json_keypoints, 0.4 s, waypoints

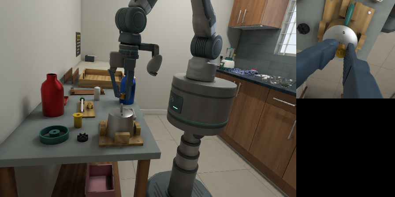R 491 218 978, -1 -1 -100, -100 8 1, 16. Base. Camera 633 806 1171, -35 -89 -31, -94 33 12
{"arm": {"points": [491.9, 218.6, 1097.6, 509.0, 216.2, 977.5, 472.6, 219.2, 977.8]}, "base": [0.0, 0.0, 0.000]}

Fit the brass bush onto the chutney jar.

{"arm": {"points": [494.5, 221.2, 1094.4, 507.6, 219.9, 974.3, 479.8, 222.3, 974.5]}}
